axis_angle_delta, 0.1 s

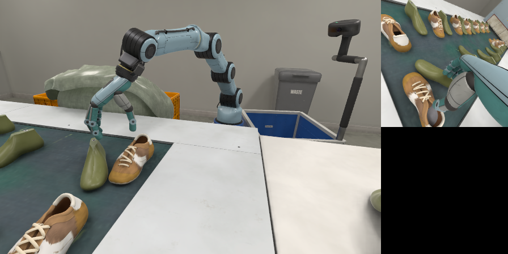R 713 766 111, -13 -4 -99, 93 35 -14, 80, tips 18 7 148, 25 104 149, 5 105 149, -15 105 145, -33 107 130. Camera 464 1353 363, 3 -93 -37, -100 -4 2

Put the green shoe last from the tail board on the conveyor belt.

position: 4.0 1.1 -0.4; rotation: 0.29 -0.91 0.30 5.1; thumb: 0.0 0.0 0.0; index: 0.0 0.0 0.0; middle: 0.0 0.1 0.0; ring: 0.0 0.0 0.0; little: 0.0 0.0 0.0
